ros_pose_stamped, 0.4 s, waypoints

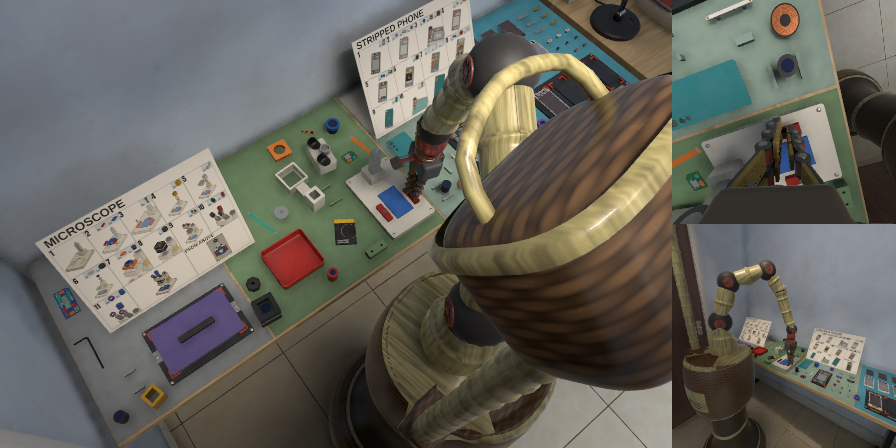R 368 -318 849, 0 1 -100, -89 46 0, 6. Base. Camera 42 404 2092, 29 -35 -89, -73 -68 3
pose: {position: {x: 0.3685, y: -0.3178, z: 0.8490}, orientation: {x: -0.521, y: 0.853, z: 0.003, w: 0.003}}
gripper: {position: 0.0063}
base: {forward: 0.0000, left: 0.0000, turn_left: 0.000}

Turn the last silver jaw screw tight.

pose: {position: {x: 0.3648, y: -0.3117, z: 0.8483}, orientation: {x: -0.057, y: 0.998, z: 0.002, w: 0.000}}
gripper: {position: 0.0000}
base: {forward: 0.0001, left: 0.0002, turn_left: 0.000}
